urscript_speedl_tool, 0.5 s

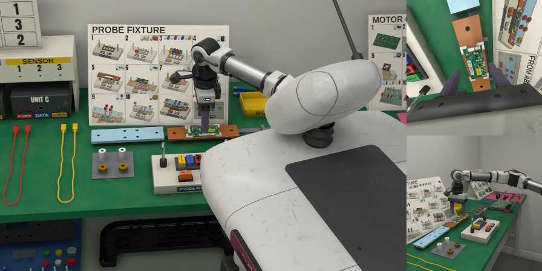R 35 1138 1616, 0 100 0, -12 0 99, 65. Camera 1205, 2 60 80, 100 -3 0

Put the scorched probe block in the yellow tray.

speedl(in_tool([0.031, -0.150, -0.052, 0.01, -0.01, 0.00]), a=5)
rq_move(148)
